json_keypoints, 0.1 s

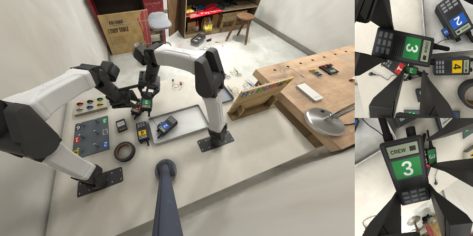R 392 -15 927, 22 30 -93, 23 91 34, 59. L 344 46 934, 9 -28 -96, -94 29 -18, 35. Camera -95 -22 1430, 49 -17 -85, -33 -94 0
{"right": {"points": [365.7, -50.1, 1038.3, 382.5, -50.5, 913.0, 401.0, 21.4, 940.3]}, "left": {"points": [333.6, 80.1, 1048.2, 318.5, 54.5, 928.7, 370.4, 38.2, 938.4]}}

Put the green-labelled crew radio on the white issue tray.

{"right": {"points": [365.7, -49.9, 1038.3, 383.9, -45.8, 914.8, 400.1, 17.0, 938.5]}, "left": {"points": [333.9, 80.3, 1047.7, 323.3, 52.2, 929.3, 366.0, 39.4, 937.2]}}
